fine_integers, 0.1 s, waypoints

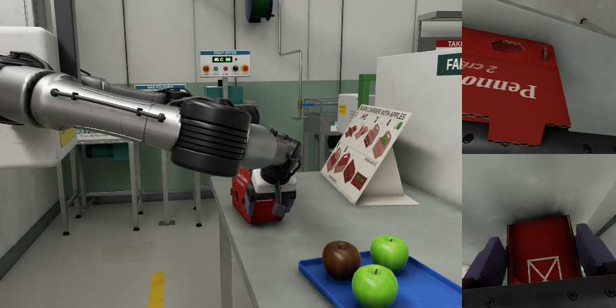R 547 -100 908, 0 51 -86, -100 1 0, 84. L 538 93 932, 0 -4 -100, 1 100 -4, 4. Base. Camera 247 -994 1209, 22 96 -18, 97 -23 -2
54663,-10041,90806,-19154,19295,5241,8396,53846,9287,93185,147,31403,-638,376,0,0,0

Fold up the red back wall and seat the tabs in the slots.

54639,-10120,90728,-19137,19457,5149,9239,53947,9345,93188,132,31434,-755,1833,0,0,-4
